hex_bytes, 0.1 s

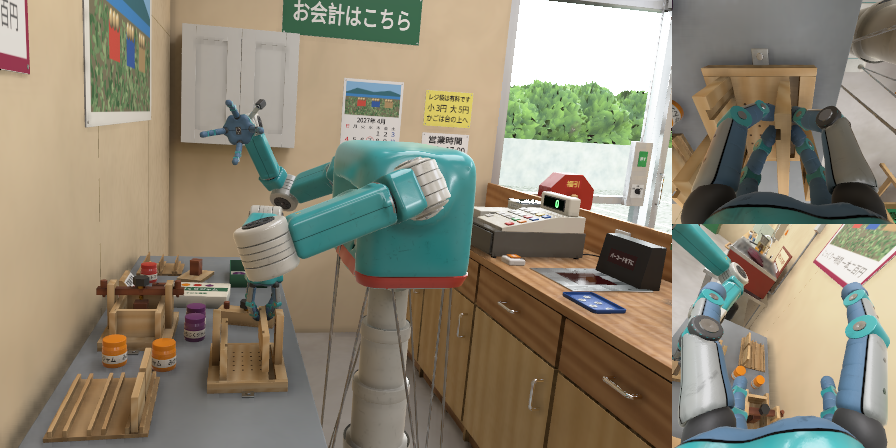R -256 55 1422, -3 7 -100, -99 13 4, 126, tips 0 -73 123, 72 0 123, 0 72 123, -72 0 123. L -138 446 1212, 0 100 0, 57 0 82, 16, tips 0 14 123, 16 0 123, 0 -16 123, -14 0 123. Base. Camera 1332, 1 19 98, 100 -6 0

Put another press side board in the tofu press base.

800800800800800800000800800800800800800800800800800800800800800800800800800FD180080080080080080080D800800800800800800800800
